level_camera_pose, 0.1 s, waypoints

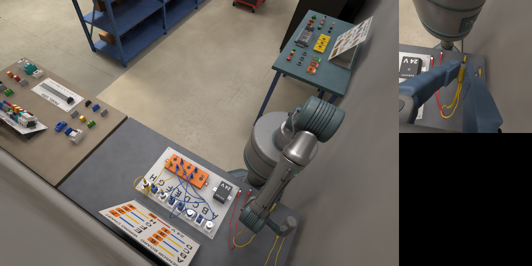R 345 971 275, 49 77 39, 71 -11 -69, 12. Base. Camera 1254, 4 84 55, 100 -5 0
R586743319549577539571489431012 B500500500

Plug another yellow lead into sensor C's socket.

R583730316542584534574490434000
